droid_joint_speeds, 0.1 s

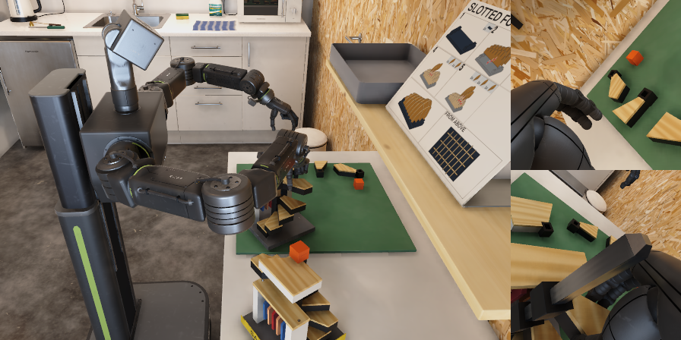R joints 102 42 -98 107 102 -50 -10, 497 -50 917, 5 -1 -100, 31 95 1, 26, tips 13 16 104, 19 52 105, 4 56 105, -8 36 47, -19 35 42. L joints 98 80 -96 116 73 -50 28, 521 318 911, 14 -4 -99, -96 25 -14, 61, tips 13 -2 105, 20 -76 105, 5 -76 105, -9 -34 55, -18 -33 50. Torso joints 596. Base. Camera 318 -1010 1561, 6 85 -53, 100 -7 1

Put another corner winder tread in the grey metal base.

[-0.02, -0.04, -0.16, -0.03, 0.01, 0.12, -0.04, 0.86, 0.000, 0.000, 0.000, 0.000, 0.000, 0.000, 0.000, 0.000, 0.000, 0.000, 0.000, 0.000, 0.000, 0.000, 0.000, -0.01, 0.00, -0.01, 0.00, -0.01, 0.01, 0.01, 0.24, 0.000, 0.000, 0.000, 0.000, 0.000, 0.000, 0.000, 0.000, 0.000, 0.000, 0.000, 0.000, 0.000, 0.000, 0.000, 0.006, 0.000, 0.000, 0.00]
